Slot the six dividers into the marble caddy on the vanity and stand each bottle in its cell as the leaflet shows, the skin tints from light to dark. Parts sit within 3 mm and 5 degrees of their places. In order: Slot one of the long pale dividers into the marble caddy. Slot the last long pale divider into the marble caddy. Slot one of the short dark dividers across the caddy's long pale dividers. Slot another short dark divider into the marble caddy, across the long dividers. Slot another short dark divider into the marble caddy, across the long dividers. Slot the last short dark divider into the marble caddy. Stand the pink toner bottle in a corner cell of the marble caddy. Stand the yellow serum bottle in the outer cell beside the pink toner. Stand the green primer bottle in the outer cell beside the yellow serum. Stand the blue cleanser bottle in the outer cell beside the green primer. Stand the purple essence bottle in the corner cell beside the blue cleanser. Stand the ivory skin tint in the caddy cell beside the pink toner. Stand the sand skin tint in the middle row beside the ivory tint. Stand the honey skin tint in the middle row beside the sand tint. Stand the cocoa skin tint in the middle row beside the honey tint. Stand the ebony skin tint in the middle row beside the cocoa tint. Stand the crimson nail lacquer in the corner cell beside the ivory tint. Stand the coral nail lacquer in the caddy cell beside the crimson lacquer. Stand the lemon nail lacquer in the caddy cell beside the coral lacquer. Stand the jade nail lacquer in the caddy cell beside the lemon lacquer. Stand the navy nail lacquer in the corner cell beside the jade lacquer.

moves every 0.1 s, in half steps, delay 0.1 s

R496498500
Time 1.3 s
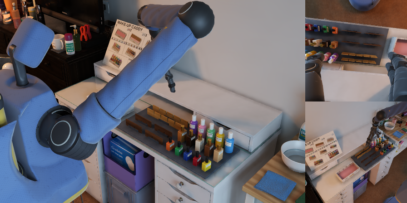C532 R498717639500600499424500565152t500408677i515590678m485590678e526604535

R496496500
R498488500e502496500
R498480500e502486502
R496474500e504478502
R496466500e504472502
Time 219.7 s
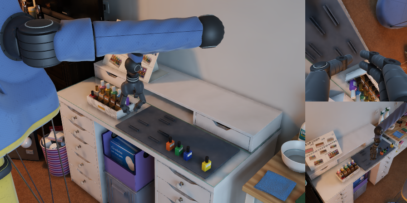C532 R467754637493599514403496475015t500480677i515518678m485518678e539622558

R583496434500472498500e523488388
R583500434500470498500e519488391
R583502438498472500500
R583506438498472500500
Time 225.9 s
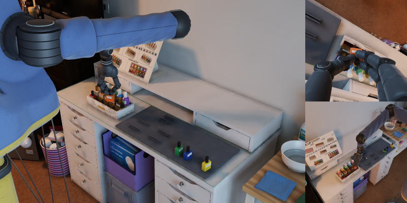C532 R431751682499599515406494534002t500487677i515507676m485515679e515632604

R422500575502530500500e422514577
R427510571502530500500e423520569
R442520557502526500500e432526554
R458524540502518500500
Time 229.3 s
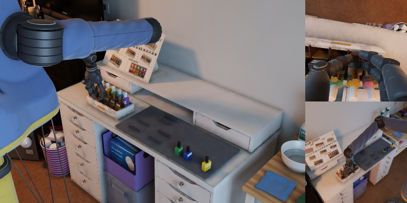C532 R412771703506599515421495562015t500480677i515516677m485520678e486648628

R496486500
R496466498
R503442492500498500500
R514424483498494500500
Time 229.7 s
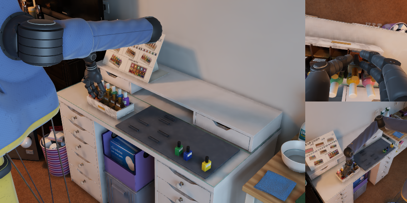C532 R412768703506599515421495562016t500480677i515518678m485519678e487646628

R527424469498488500500e544442478
R545432450500482500500e555414469
R561448434498480500500e567422452
R570464427498480500500e577454433
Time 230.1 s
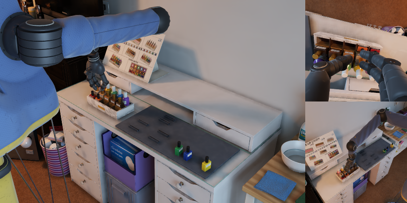C532 R418753696505599516416495554016t500480677i515518678m485519678e497632623

R572480423498480500500e580478422
R574490421498480500500e579484415
R574494423498478500500e575486411
R572500423498478500500e572492407
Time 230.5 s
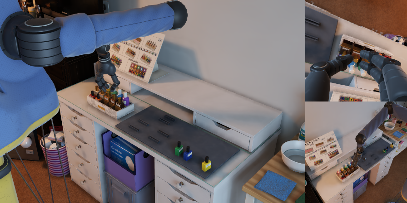C532 R434747679503599517409496541016t500480677i515518678m485519678e514623607

R572502423498480500500e568510398
R574502423498480500500e565520390
R576504425498480500500e559506391
R578506423498480500500
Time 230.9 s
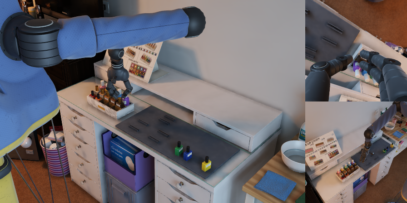C532 R450748662500599516403496525016t500480677i515518678m485519678e528624584

R574504425498480500500
R576504425498480500500e541494388
R576504427500480500500e536490385
R578504427500480498500
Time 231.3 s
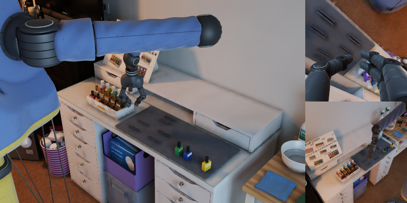C532 R468749645497599515401496510016t500480677i515518678m485519678e539623559

R578504427500480500500
R576506425498480500500
R578506425498480498500e515494387
R578506427500480498500e509492388
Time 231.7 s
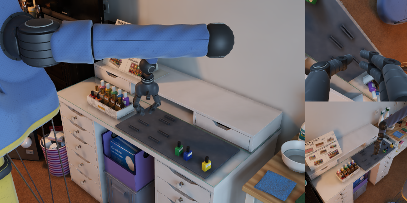C532 R485751628495599515400496494016t500480677i515518678m485519678e544622533

R575504429500478500500e503496392
R578504425498478500500e501494394
R580502426498480500500
R578504427500480498500
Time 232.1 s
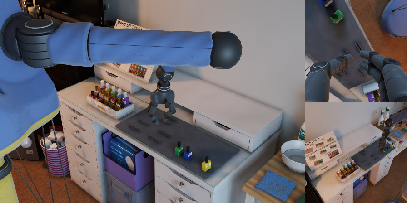C532 R503753611493599514403496477016t500480677i515518678m485519678e545620509

R577504429500480498500
R578506427498480500500e488496422
R578506427498480498500e485494426
R578506427500480498500e485498432
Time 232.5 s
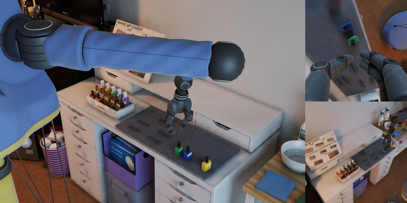C532 R520754595491599512407496462016t500480677i515518678m485519678e542620489

R576508427500480500500
R576510427500480498500
R576512427498480498500
R571514433498480498500
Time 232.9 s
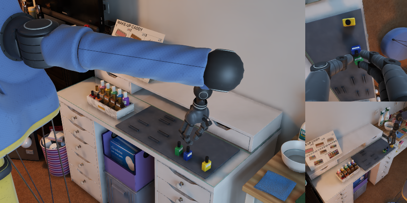C532 R537757578489599511415496448016t500480677i515518678m485519678e537620474

R560516444500484498500
R543516456500488498500
R525512472
R509504489498498498500
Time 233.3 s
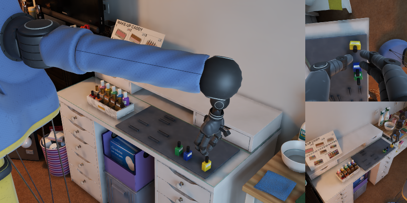C532 R551761566488599509422497438016t500480677i515518678m485519678e535621467

hold
hold
hold
R498514502t500498500i500502500m500501500
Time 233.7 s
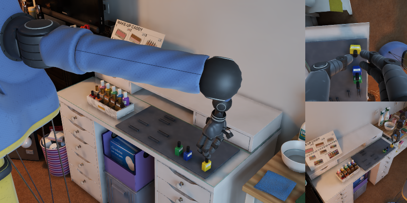C532 R552762564489599509423497437016t500480677i515518678m485519678e535621466

R498534504e511502529
R498540504
R498534502
R496524498
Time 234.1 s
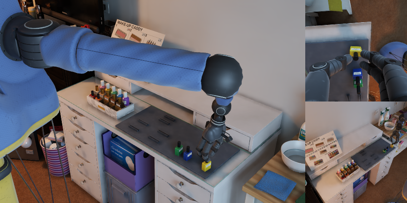C532 R553768565489599508423496437019t500479677i515520678m485520678e536621471

R496512498
hold
R496498500
hold
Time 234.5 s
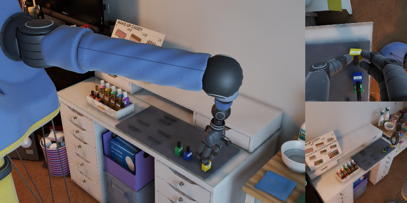C532 R552772565489599508422497437019t500478677i515520678m485520678e537622472

R498498500
hold
hold
Rt500506500i500495500m500495500
hold
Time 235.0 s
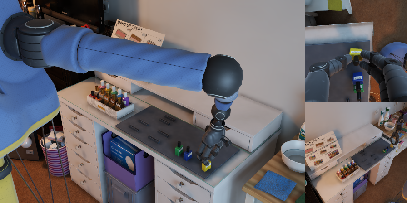C532 R552773565489599509422497437019t500479677i515520678m485520678e537622472

Rt500506500i500495500m500495500
Rt500506500i500495500m500495500
Rt500501500i500495500m500499500
Ri500495500
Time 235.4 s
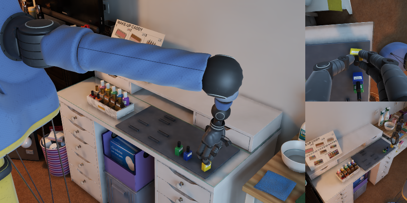C532 R552773565489599509422497437007t500485677i515514678m485516679e537622472

Ri500495500m500500499
Rt500503499i500499500m500498499
Rt500506498i500499499m500496499
Rt500508497i500497498m500493498
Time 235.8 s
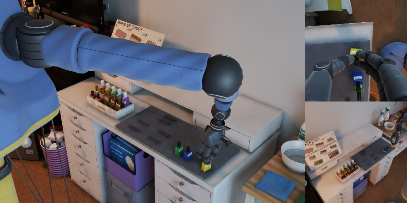C532 R552773565489599509422497437005t500485677i515509678m485516678e537622472

R496484500500502500500t500508497
R494466501m500492497
R485446511500504500500t500504499i500501500m500493498
R469432525500510500500t500502499i500502501m500495498
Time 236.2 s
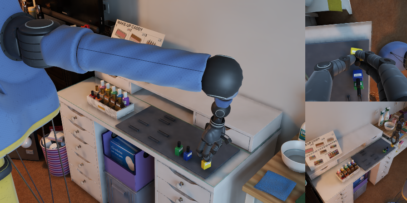C532 R552768565489599509422497438002t500487676i515507676m485516679e536622470

R454430540500516500500m500494498
R438440554500520502500t500503498i500501500
R427452565498520502500t500505498i500499500e513490535
R423462569498520502500i500499499m500493498e517488550
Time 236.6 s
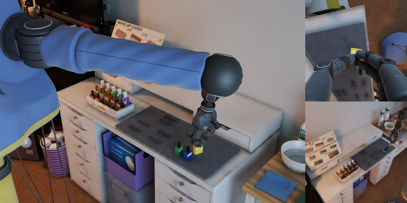C532 R541755575490599511414497449003t500486676i515508677m485516679e536620469

R421470570500522502500t500506498i500498499e517492554
R419478568500522500500m500492497e516498560
R419480568500520500500e517498568
R419482570500520502500e517496576
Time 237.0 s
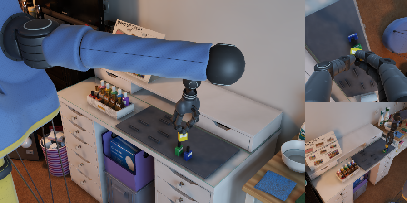C532 R524749591492599511407497464002t500487676i515507676m485516679e540618481

R419486570500522502500
R416490572502522502500
R417492570502520500500
R419490570500520500500e509500595
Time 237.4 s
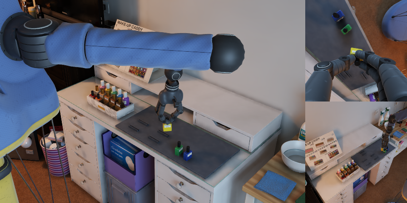C532 R507747607493599513402496479002t500487676i515507676m485516678e544618500

R419494568500520502500e502502599
R417494570502520502500e496504600
R417496570502522500500e494506604
R417496570502522500500e490510603
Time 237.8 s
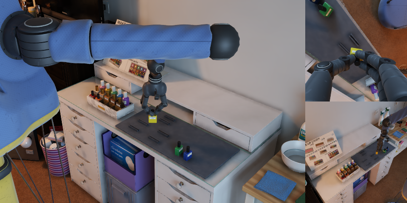C532 R489746623495599514400496495002t500487676i515507676m485516678e545618523

R419496568500520502500e484514603
R417494570500520502500e475508612
R417500568500522500500e473512610
R417498570502522500500e465514607
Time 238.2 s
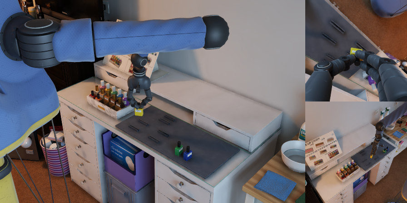C532 R472746639497599514401495512002t500487676i515507676m485516678e541620549

R417500570502520500500e461516605
R419502570500520500500e457518604
R420502572500522500500e451516604
R420500574502522500500e446516599
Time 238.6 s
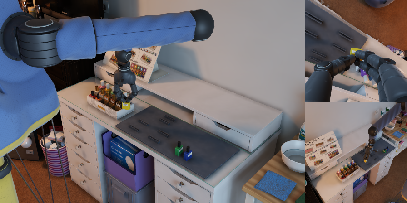C532 R455747656499599514404495528002t500487676i515507676m485516678e533623575

R420502572502520500500e442516595
R422504575502520500500e439514592
R426504577502522500500
R426506577502522500500t500505498
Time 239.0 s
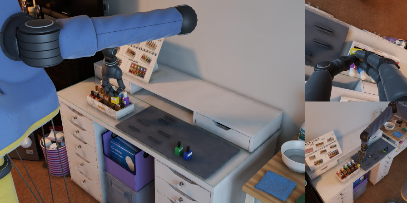C532 R438749673501599515410495543002t500487676i515507676m485516678e520625598

R430512575500520500500t500504498
R435520572500520500500t500505498
R446526559502518500500m500491497e438528556
R460528542502512500500e456522538
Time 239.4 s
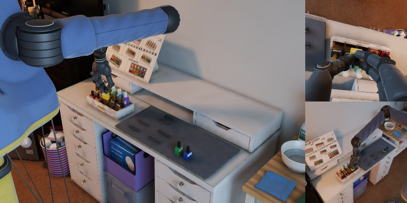C532 R424753690503599514418495557002t500487676i515507676m485516678e505631616

R478520522502506500500
R491510505
R496502500t500505498m500492497
R498500498502500498500t500502499i500502501m500494498
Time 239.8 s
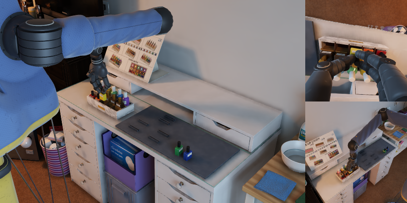C532 R420757694504599514421495561002t500487676i515507676m485515678e498634622

hold
Rm500495498
hold
R498500500
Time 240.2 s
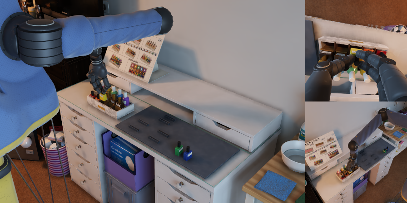C532 R420757694504599515421495561004t500486677i515508677m485515678e498634622

R500508502500500496500
R500518502500498496500
R498526500
R500534498
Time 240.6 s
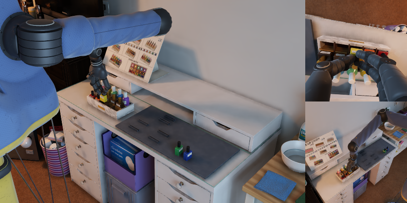C532 R420760695506599515420496560004t500486677i515508677m485515678e497636623

R500542498
R498540500
R498530500
R496518498
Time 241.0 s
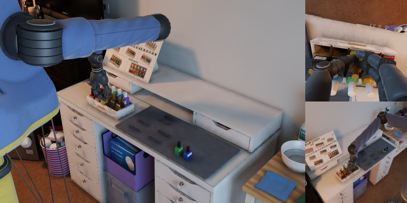C532 R421769695506599514420496560004t500486677i515508677m485515678e496642622

hold
hold
R498500500t500504499m500494498
Rt500503499m500495498
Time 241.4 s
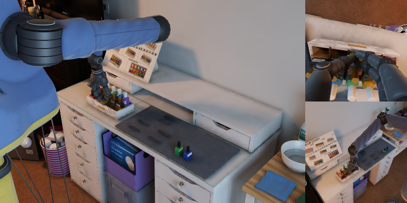C532 R421771694506599515420496560003t500486677i515508677m485515678e495643622

Rt500501499m500498499
Rt500499500m500500501
Rt500498500i500502500m500501500
Rt500497500i500503500m500503500
Rt500496500i500505500m500504499
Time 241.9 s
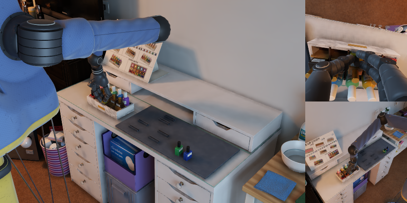C532 R421771694506599515420496560006t500484677i515509677m485516679e495643622

Rt500496500m500504500
hold
Rt500499500m500503500
R498486500e498490504
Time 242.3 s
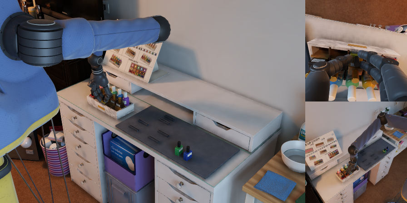C532 R421771694506599515420496560014t500480677i515513677m485520678e495643622

R498468500e502476504
R503446494500496500500i500503500m500499500
R512430483498490500500i500504501m500497500
R527426469498484500500i500504501
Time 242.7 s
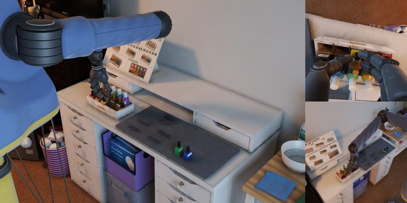C532 R422763694506599515419496558016t500480677i515515677m485521678e497638622

R543436450500476500500
R558450437500470500500e571456433
R565464428498468500500i500501500e574460423
R570478427498468500500e573472415
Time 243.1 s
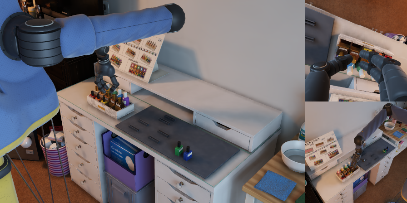C532 R432750682503599516409496542016t500480677i515518678m485519678e510628611

R570488427498468500500
R572494425498468500500
R572498423498468500500
R572500425498468500500e558486397
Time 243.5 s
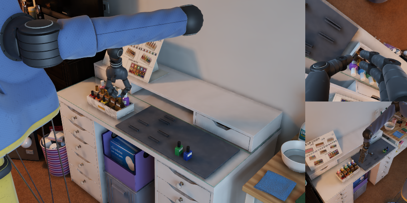C532 R448748665499599516402496518016t500480677i515518678m485519678e525623590

R572500427498468500500
R574502427498468500500
R574504427498468500500
R575502429500468500500e537488389
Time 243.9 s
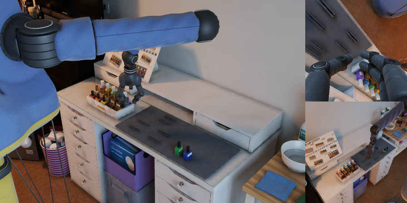C532 R465749648495599515400496493016t500480677i515518678m485519678e536621567

R576502427500468500500
R577502431498468498500
R577504431498468498500e520494398
R577506431498468500500e516492399
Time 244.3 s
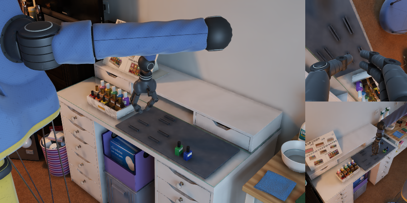C532 R482750632492599513405497468016t500480677i515518678m485519678e543619543

R575506429500470500500e512492401
R575508429500470498500
R575508431500468498500
R575514431498468500500
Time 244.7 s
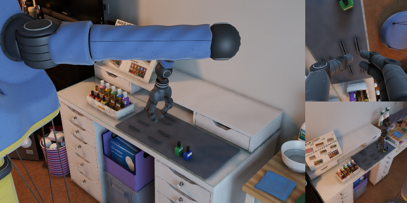C532 R499752616490599511416497446016t500480677i515518678m485519678e545617520

R573518431498468500500e499500430
R569522433500468498500e496500435
R567526436500470498500e496506443
R556528445498474498500e494514457
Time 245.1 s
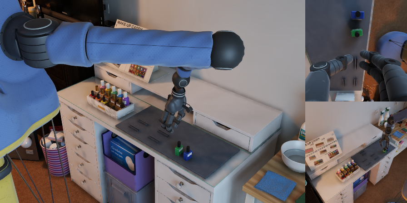C532 R515757601487599508431497427016t500480677i515518678m485519678e544617503

R540524460500482498500e495524467
R522514476500490498500e496524478
R507504491
hold
